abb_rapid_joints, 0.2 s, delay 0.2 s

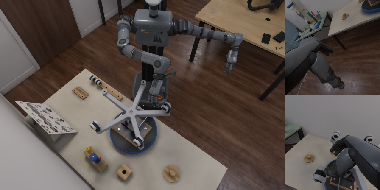R joints 96 14 -62 58 50 -83 103, 730 121 505, 22 37 -90, 84 -54 -2, 53, tips 17 12 123, 27 81 125, 6 81 125, -16 81 121. L joints -38 39 67 122 80 -90 -22, 240 608 324, -1 1 -100, -100 0 1, 96, tips 17 11 122, 29 -103 124, 6 -105 125, -13 -41 67. Torso joints 611. Base. Camera 1339 94 1516, -53 -8 -84, -13 99 -1
T_ROB_R: MoveAbsJ [96.1,14.5,-61.6,58.4,49.8,-82.6,103.3], vmax, fine, tool0;
T_ROB_R: g_MoveTo 52.6;
T_ROB_R: Set_thumb [16.5,12.1,123.5];
T_ROB_R: Set_index [26.7,81.3,124.9];
T_ROB_R: Set_middle [5.6,81.2,124.5];
T_ROB_R: Set_ring [-15.6,81.0,120.9];
T_ROB_L: MoveAbsJ [-37.9,39.1,66.6,122.5,80.5,-89.9,-22.3], vmax, fine, tool0;
T_ROB_L: g_MoveTo 96.0;
T_ROB_L: Set_thumb [17.0,10.8,122.2];
T_ROB_L: Set_index [28.8,-103.3,124.4];
T_ROB_L: Set_middle [5.6,-105.5,124.6];
T_ROB_L: Set_ring [-13.1,-40.5,66.6];
Set_torso [611.3];
Set_base [0.0,0.0,0.0];

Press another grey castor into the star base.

T_ROB_R: MoveAbsJ [95.8,15.1,-61.4,59.2,49.7,-82.7,103.3], vmax, fine, tool0;
T_ROB_R: g_MoveTo 52.7;
T_ROB_R: Set_thumb [16.4,12.3,123.5];
T_ROB_R: Set_index [26.7,81.3,124.6];
T_ROB_R: Set_middle [5.6,81.0,124.7];
T_ROB_R: Set_ring [-15.3,80.9,120.9];
T_ROB_L: MoveAbsJ [-37.8,39.2,66.3,122.7,80.3,-89.8,-21.9], vmax, fine, tool0;
T_ROB_L: Set_thumb [17.1,11.7,122.2];
T_ROB_L: Set_index [29.1,-104.8,124.3];
T_ROB_L: Set_middle [5.6,-105.3,124.6];
T_ROB_L: Set_ring [-13.3,-40.5,66.7];
Set_base [0.0,0.0,-10.5];
